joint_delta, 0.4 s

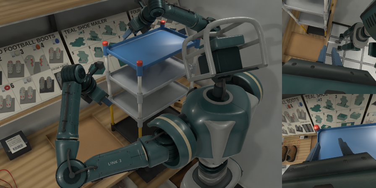R joints 124 15 -77 79 82 -94 57, 524 -15 642, 68 9 -73, 14 -99 0, 60. L joints 87 75 -44 112 131 -103 -37, 331 266 515, 4 -55 -83, -100 0 -4, 18. Torso joints 507. Base. Camera -338 674 1127, 60 -52 -60, -66 -75 -1

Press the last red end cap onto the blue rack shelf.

R536629543677577435558500 L499501500501499501499500 T501 B500500500
